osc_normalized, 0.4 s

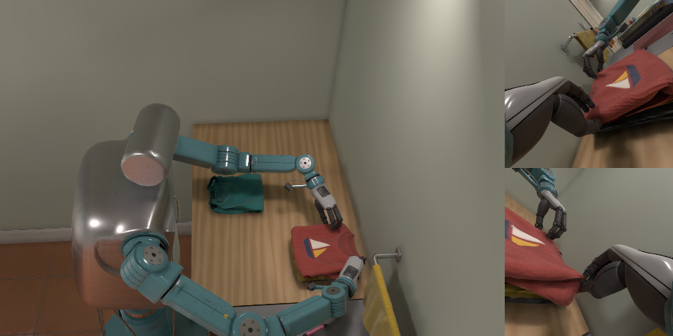R 702 -138 856, 39 42 -82, 55 61 57, 0, tips 16 42 122, 21 57 124, 5 57 123. L 670 59 844, 18 -40 -90, -37 82 -44, 26, tips 15 -27 124, 21 -67 125, 4 -69 125. Base. Camera 232 -998 2220, 11 70 -71, 99 -14 2

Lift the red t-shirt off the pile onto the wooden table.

[0.000, 0.000, 0.000, 0.000, 0.000, 0.000, 1.00, 0.000, 0.000, 0.000, 0.000, 0.000, 0.000, 0.000, 0.000, 0.000, 0.002, -0.005, 0.000, 0.000, 0.000, 0.000, 0.71, 0.002, -0.010, 0.003, 0.000, 0.012, 0.001, 0.000, 0.000, 0.005, 0.000, 0.000, 0.000]
